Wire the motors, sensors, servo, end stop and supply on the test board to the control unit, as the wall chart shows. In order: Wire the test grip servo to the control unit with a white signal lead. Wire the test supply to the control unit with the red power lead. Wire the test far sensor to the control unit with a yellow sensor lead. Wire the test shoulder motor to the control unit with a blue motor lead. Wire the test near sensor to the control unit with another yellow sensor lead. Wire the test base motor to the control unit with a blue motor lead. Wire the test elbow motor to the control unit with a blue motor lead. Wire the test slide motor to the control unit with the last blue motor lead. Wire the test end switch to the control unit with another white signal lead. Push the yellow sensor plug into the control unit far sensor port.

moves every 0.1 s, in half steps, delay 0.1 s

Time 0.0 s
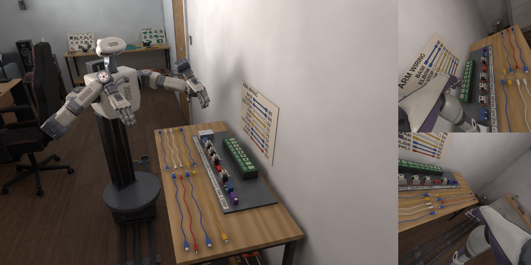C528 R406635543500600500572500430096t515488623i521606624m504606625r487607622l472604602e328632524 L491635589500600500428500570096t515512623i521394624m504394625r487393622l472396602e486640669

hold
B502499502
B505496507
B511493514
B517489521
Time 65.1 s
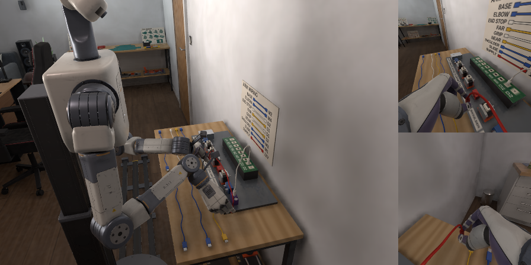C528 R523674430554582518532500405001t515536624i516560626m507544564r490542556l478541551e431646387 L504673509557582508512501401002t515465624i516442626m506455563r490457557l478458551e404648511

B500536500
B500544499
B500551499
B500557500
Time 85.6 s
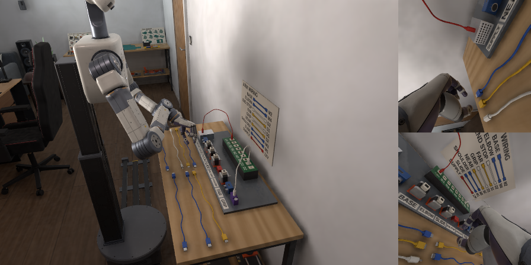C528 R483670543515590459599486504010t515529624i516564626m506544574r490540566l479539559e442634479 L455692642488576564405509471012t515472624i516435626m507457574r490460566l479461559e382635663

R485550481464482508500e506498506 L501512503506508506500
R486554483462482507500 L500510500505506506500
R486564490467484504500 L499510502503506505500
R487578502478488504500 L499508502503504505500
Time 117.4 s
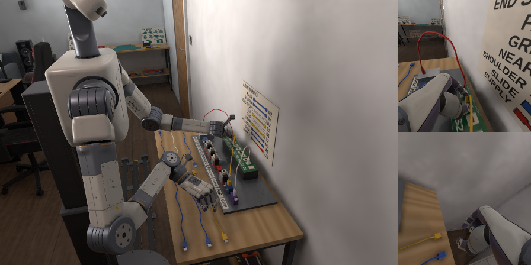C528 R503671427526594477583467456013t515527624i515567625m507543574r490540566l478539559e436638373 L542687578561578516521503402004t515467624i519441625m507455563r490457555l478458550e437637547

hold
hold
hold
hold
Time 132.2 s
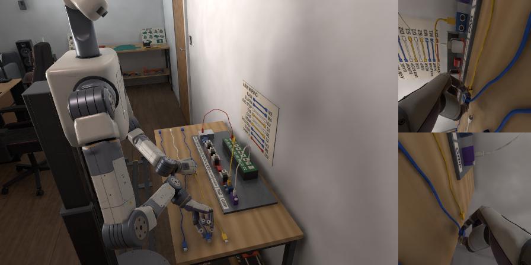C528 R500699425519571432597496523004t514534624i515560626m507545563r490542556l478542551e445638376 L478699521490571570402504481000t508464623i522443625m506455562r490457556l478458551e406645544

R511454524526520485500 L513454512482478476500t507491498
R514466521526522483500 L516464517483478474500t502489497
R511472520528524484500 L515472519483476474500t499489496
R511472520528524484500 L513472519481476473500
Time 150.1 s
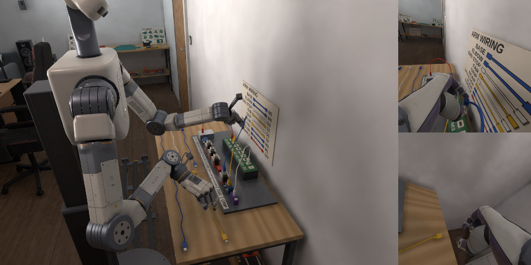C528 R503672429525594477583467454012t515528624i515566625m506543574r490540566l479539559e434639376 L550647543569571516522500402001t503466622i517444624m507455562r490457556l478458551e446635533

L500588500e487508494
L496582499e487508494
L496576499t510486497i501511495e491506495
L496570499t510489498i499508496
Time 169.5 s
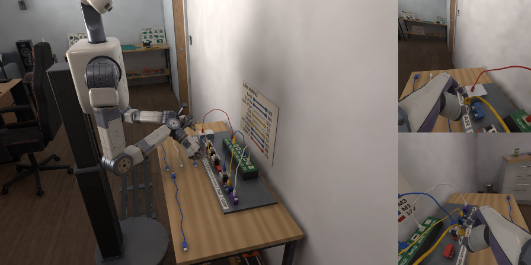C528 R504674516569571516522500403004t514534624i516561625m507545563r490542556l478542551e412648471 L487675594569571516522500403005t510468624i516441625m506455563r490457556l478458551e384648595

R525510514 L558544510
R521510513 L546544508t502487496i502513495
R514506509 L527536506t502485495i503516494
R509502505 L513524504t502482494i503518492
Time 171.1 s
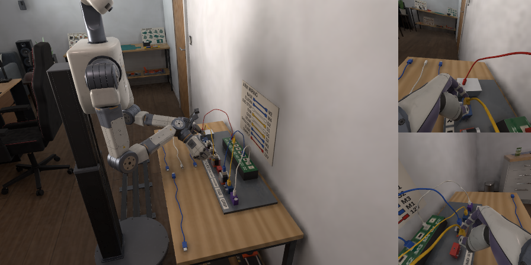C528 R510676519569571516523500403004t514534624i516561625m507545563r490542556l478542551e416648475 L500687597569569521538490408005t509468624i516442625m506455563r490457556l478458551e398648589

L510506503482468490500e537494497
L508502502487480494500e527494502
L502502501494492498500e511498499
hold
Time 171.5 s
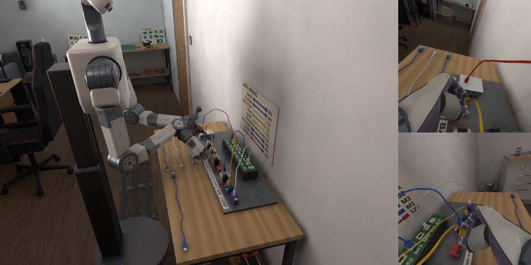C528 R510676519569571516523500403004t514534624i516561625m507545563r490542556l478542551e416648475 L502688598568568526552479418005t509468624i516442625m506455563r490457556l478458551e404646586

hold
L500498500
hold
hold
L502500501
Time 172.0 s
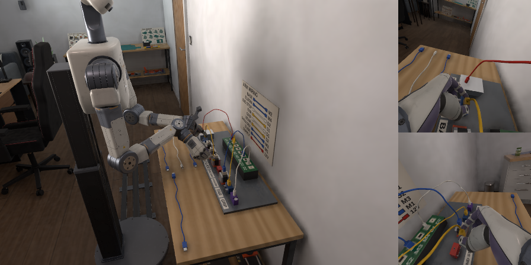C528 R510676519569571516523500403004t514534624i516561625m507545563r490542556l478542551e416648475 L502688598568568526553479418005t509468624i516442625m506455563r490457556l478458551e404646586

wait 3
L499500502503508503500
L499500504505516506500
L497502503506520506500
L497504501506518506500
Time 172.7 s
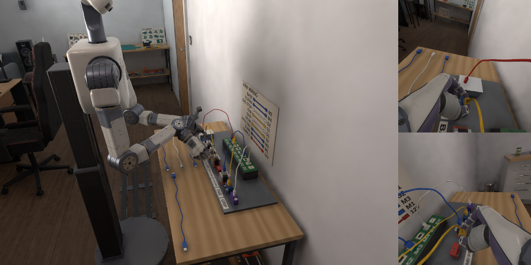C528 R510676519569571516523500403004t514534624i516561625m507545563r490542556l478542551e416648475 L502688598568569524549481415005t509468624i516442625m506455563r490457556l478458551e404647588

L497504501505512504500
Rt502510497i501489496r499501500 L500506500
L500508500
L500508500
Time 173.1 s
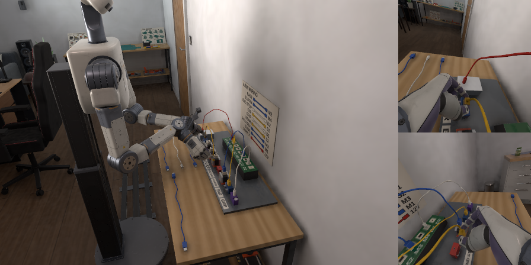C528 R510676519569571516523500403004t514534624i516561625m507545563r490542556l478542551e416648475 L502689598568570520542485410005t509468624i516442625m506455563r490457556l478458551e402647590

L500506500
L500506500
L500506500
Lt503486496i502511496
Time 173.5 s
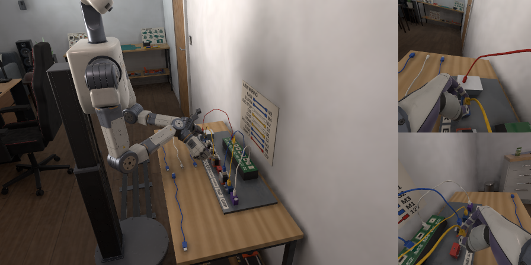C528 R510676519569571516523500403004t514533624i516560625m507545563r489543556l478542551e416648475 L502690598568570520542485410005t509468624i516442625m506455563r490457556l478458551e402647590

Lt503483495i502514495
Lt504481494i502516494
Lt504479493i502517493
Lt505476491i503519491
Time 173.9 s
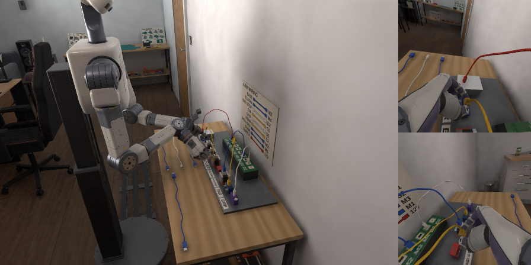C528 R510676519569571516523500403004t514533624i516560625m507545563r489543556l478542551e416648475 L502690598569570520542485410004t508468624i517443625m506455563r490457556l478458551e402647590

L499500502t505475491i503520491
L499492502t506476491i501519491
L499486502t508486496i497511496
L500486500t510493499i497506498
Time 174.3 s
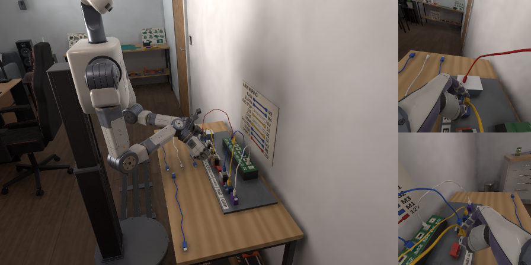C528 R510676519569571516523500403004t514533624i516560625m507545563r489543556l478542551e416648475 L502690598568570520542485410000t504464622i520444625m506455563r490457556l478458551e402647590

Lt511493499
L500496500i500509496
Lt505490497i502511496
hold
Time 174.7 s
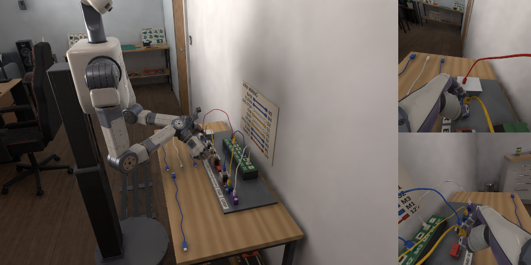C528 R510676519569571516523500403004t514533624i516560625m507545563r489543556l478542551e416648475 L501688598568570520542485410004t510467624i516441625m506455563r490457556l478458551e401647590

hold
Lt502490497i501510497
hold
hold
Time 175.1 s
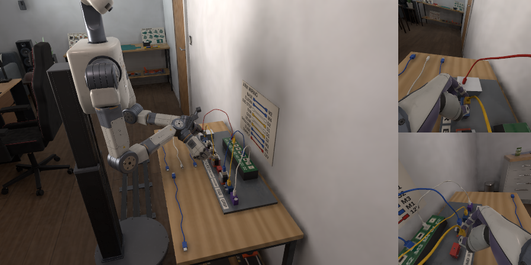C528 R510676519569571516523500403004t514533624i516560625m507545563r489543556l478542551e416648475 L501688598568570520542485410004t510467623i517441625m506455563r490457556l478458551e401647590

L501502498
hold
hold
hold
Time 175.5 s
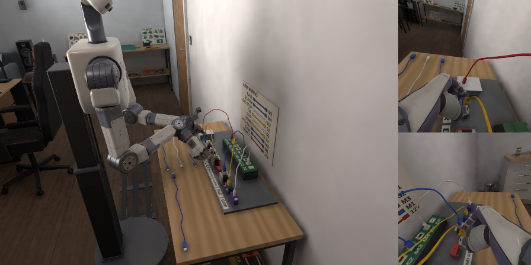C528 R510676519569571516523500403004t514533624i516560625m507545563r489543556l478542551e416648475 L502688598568570520542485410004t510467623i517441625m506455563r490457556l478458551e402647590

L500504500504496501500
L501506498508494500500
L501506496
L499506496
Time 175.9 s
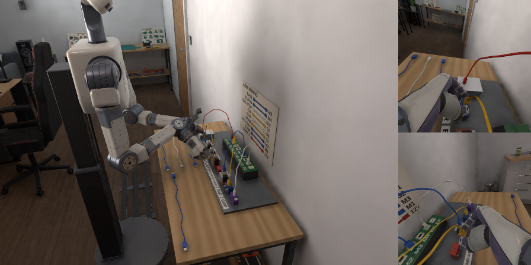C528 R510676519569571516523500403004t514533624i516560625m507545563r489543556l478542551e416648475 L502689598568570524544488411004t510467623i517441625m506455563r490457556l478458551e403647589

L498508499
L497508501
L499508502
L500508500
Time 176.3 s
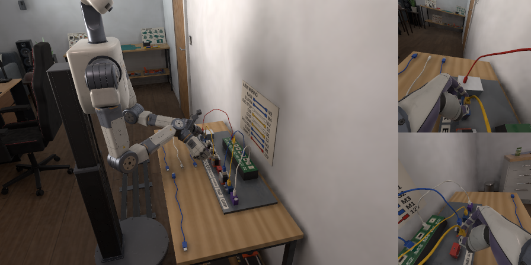C528 R510676519569571516523500403004t514533624i516560625m507545563r489543556l478542551e416648475 L501690598568569524544488411004t510467623i517441625m506455563r490457556l478458551e403647588

hold
Rt501511497 L500504500t502489497i501511496
Lt501486496i501514495
Lt502484495i502516494
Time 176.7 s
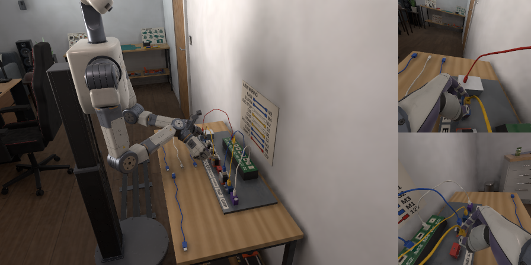C528 R510676519569571516523500403004t514533624i516560625m507545563r489543556l478542551e416648475 L501691598568569525544488411004t510467623i517441625m506455563r490457556l478458551e403647588

Lt502481494i502518493
Lt503479493i502520492
Lt504477491i502521490
hold
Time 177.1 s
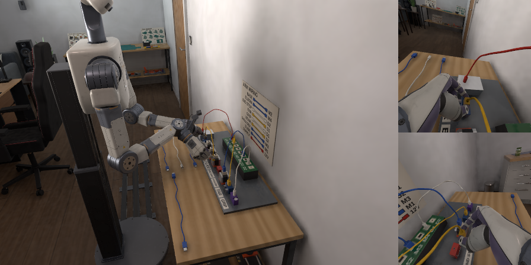C528 R510676519569571516523500403004t514533624i516560625m507545563r489543556l478542551e416648475 L502691598568569525544488411004t508467623i516443625m506455563r490457556l478458551e403647588

L499506502t506477492i504521490
L499506502i502520491
hold
hold
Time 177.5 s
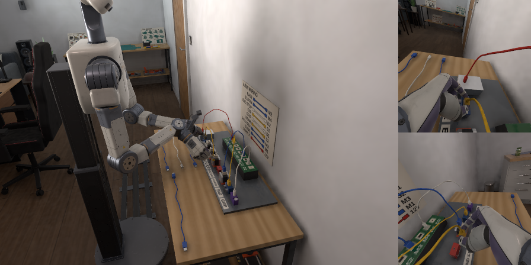C528 R510676519569571516523500403004t514533624i516560625m507545563r489543556l478542551e416648475 L502691598568569525544488411004t508468623i516443624m506455563r490457556l478458551e403647588

hold
L499508502
L499510502
L497514501
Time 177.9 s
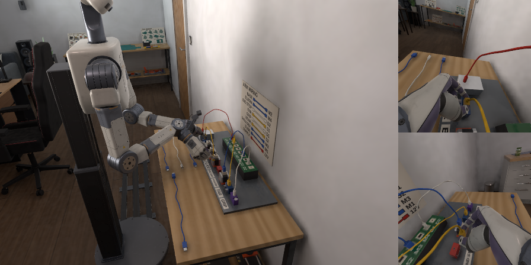C528 R510676519569571516523500403004t514533624i516560625m507545563r489543556l478542551e416648475 L502691598568569525544488411004t508468623i517443624m506455563r490457556l478458551e403647588

L497516501
L499518502
L499516502
hold
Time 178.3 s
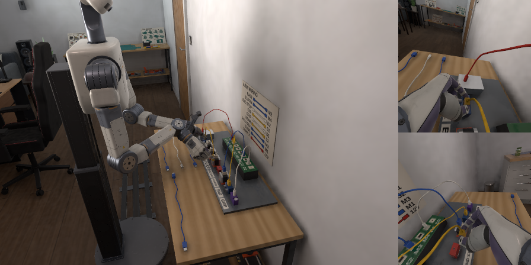C528 R509676519569571516523500403004t514533624i516560625m507545563r489543556l478542551e416648475 L501692598568569525544488411004t509468623i517444624m506455563r490457556l478458551e403647588

hold
L499512504
L500512506
L500504506e503500509
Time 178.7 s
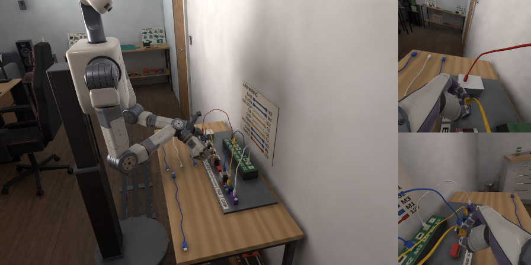C528 R509676519569571516523500403004t514533624i516560625m507545563r489543556l478542551e416648475 L501692598568569525544488411004t509468623i517444624m506455563r490457556l478458551e403647588

L500494506
hold
L501494504
hold
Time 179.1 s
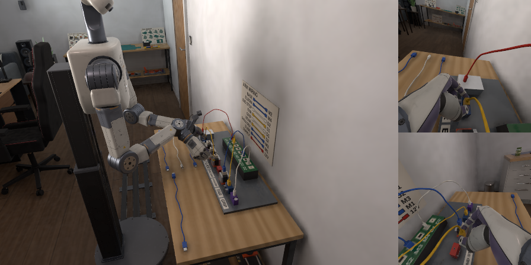C528 R510676519569571516523500403004t514533624i516560625m507545563r489543556l478542551e416648475 L502692598568570524544488411004t508468623i516443625m506455563r490457556l478458551e403647589

Lt505476491
hold
hold
L499498504t503487496i502510496
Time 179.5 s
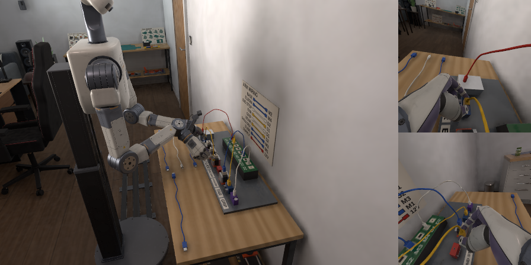C528 R510676519569571516523500403004t514533624i516560625m507545563r489543556l478542551e416648475 L502692598568570524544488411004t507468623i516443625m506455563r490457556l478458551e403647589

L499498502502500501500t501500500i501500500
L500500500508512502500t500502500i499498500
L501502498513526506500t500504500i499496500
L501504498515534507500
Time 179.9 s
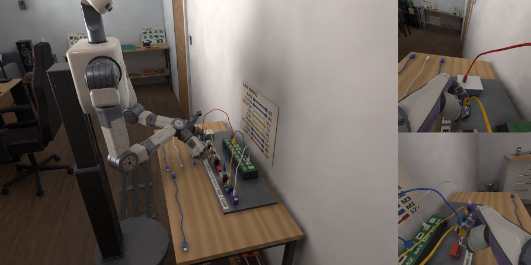C528 R510676519569571516523500403004t514533624i516560625m507545563r489543556l478542551e416648475 L502692598568570523540491409007t507470623i516441625m506455563r490457556l478458551e403647590

L501504496515532507500
L501502496510522503500t502501500i499497500m500501503r500502502l500501502
L501502496504510501500t504500500m500500504r500501504l500501503
Lt504500501m500500504
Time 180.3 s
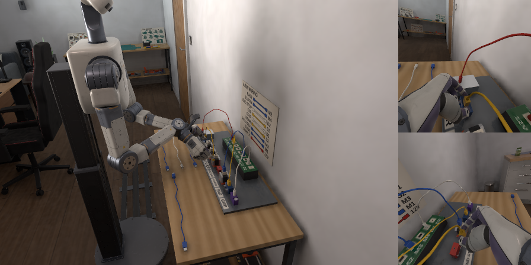C528 R510676519569571516523500403004t514533624i516560625m507545563r489543556l478542551e416648475 L502692597569571516522500403011t509472623i516437625m507456564r490458557l478459552e400647595

Lt503500501i500499500m500499504r500500503l500500503
Lt503500501m500499504r500500503l500500503
Lt503494500i500503500m500501507r500502506l501501506
hold
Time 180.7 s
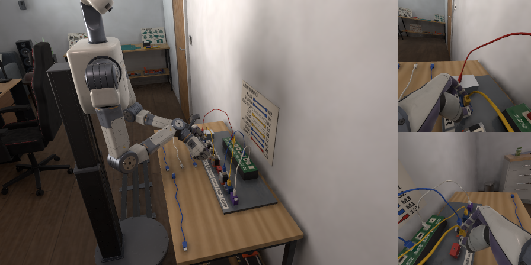C528 R510676519569571516523500403004t514533624i516560625m507545563r489543556l478542551e416648475 L502692597569571516522500402012t513472624i515435625m507455570r490458561l478460556e400647595

Lt501495500i500503500
Lt501496500i500499500r500500501
Lt501496499i500504499
Lt502485495i502516495m500500498r500500498l501500498
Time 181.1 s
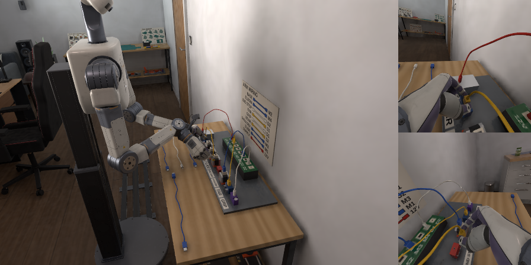C528 R510676519569571516523500403004t514533624i516560625m507545563r489543556l478542551e416648475 L502692597569571516522500403005t514467624i515437625m507457574r490460566l478461560e400647595

Lt503476489i505526489m500500497r500500497
Lt504472488i506529487m500500497l501500497
Lt504472488m500500497r500500497
L500500500m500500497r500500497l501500498
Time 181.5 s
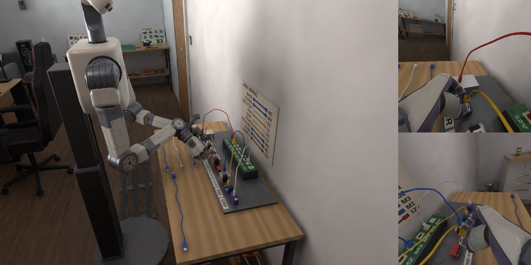C528 R510676519569571516523500403004t514533624i516560625m507545563r489543556l478542551e416648475 L502693597569571516522500403002t515465624i515439625m507456571r490460563l479460557e400647595

L500504500m500500497l500500498
L500508500m500500497r500500497l500500498
L498512499
L498516499t503472487m500500497r500499497l500499498
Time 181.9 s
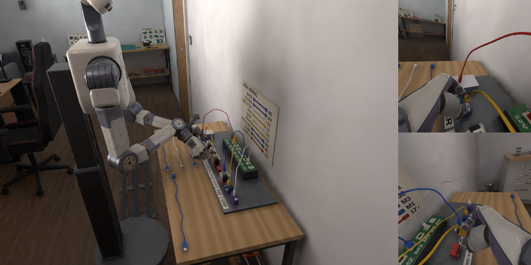C528 R509676519569571516523500403004t514533624i516560625m507545563r489543556l478542551e416648475 L502693597569570516522500403002t515465624i516439625m507456567r490460560l479460555e400647595

L498518499
L498520499m500500497r500499498l500499498
L498520499
Lt501474488m500499498r500499499l500499498
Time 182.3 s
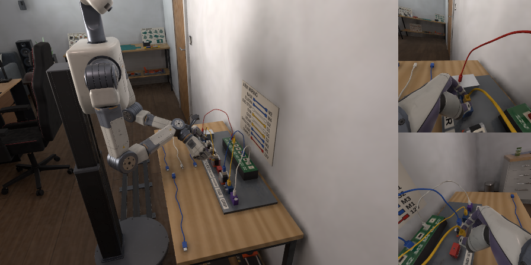C528 R509676519569571516523500403004t514533624i516560625m507545563r489543556l478542551e416648475 L502694597570570516522500403002t517464623i515439625m507456564r490459557l478459552e400647595

hold
hold
L500506500t500474489r499498499
L503496499
L503494499
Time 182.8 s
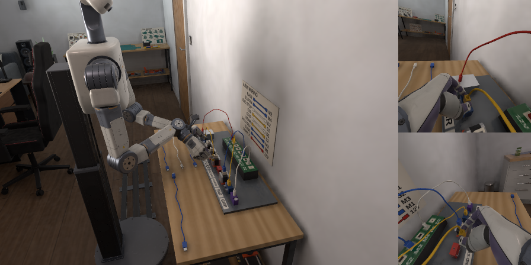C528 R509676519569571516523500403004t514533624i516560625m507545563r489543556l478542551e416648475 L502693597569570516522500403002t516464623i515439625m507455563r490457556l478458551e400647595

hold
Lt501473488i506529486
hold
hold
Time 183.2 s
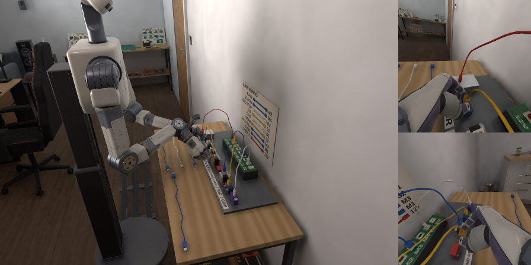C528 R510676519569571516523500403004t514533624i516560625m507545563r489543556l478542551e416648475 L502693597569571516522500403003t515464624i515439625m507455563r489457556l478458551e400647595

Lt501486495i503516495
Lt501500500i500501500
Lt501502500i500498500
Lt500504500i500497500
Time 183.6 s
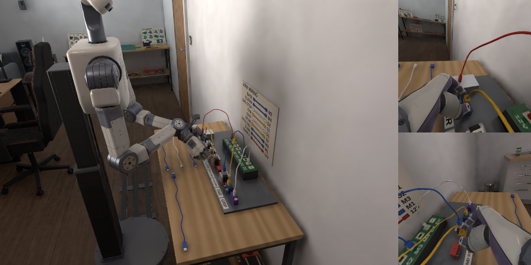C528 R510676519569571516523500403004t514533624i516560625m507545563r489543556l478542551e416648475 L502693597569571516522500403005t515466624i515437626m507455563r489457556l478458551e400647595

hold
Li500499500
hold
Lt500502500m500500501
L494498500t500503501m500501505r500501502l500501501e498500508
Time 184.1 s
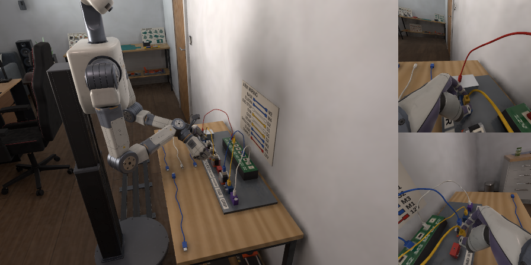C528 R510676519569571516523500403004t514533624i516560625m507545563r489543556l478542551e416648475 L502693597569571516522500403009t515469624i515434625m507455563r489457556l478458551e400647595

L484496497m499501506r500502506l501502505e489500509
L475488494r500501504l501501504
L471478493r500502506l501501506
L464464495503504503500t501501500m500500502r500501505
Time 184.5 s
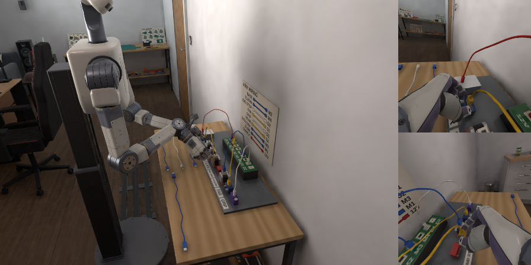C528 R510676519569571516523500403004t514533624i516560625m507545563r489543556l478542551e416648475 L499691596569571516522500403012t515472625i515434626m506456568r490458560l478460555e397647596

L449452497507508511500m500500502l501501504
L443452501512514516500m500500502r500500502l500500502
L450464507514518521500m500500502
L460476513515520526500m500500502e478494543
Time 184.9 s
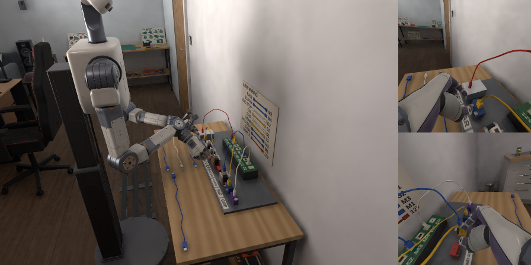C528 R510676519569571516523500403004t514533624i516560625m507545563r489543556l478542551e416648475 L489682596564575515515507401012t515473625i515434626m506457570r490460565l478461560e389647599

L468482515517522526500m500500502
L471484514517522526500m500500502
L471486514517522526500m500500502
L469486513516522528500
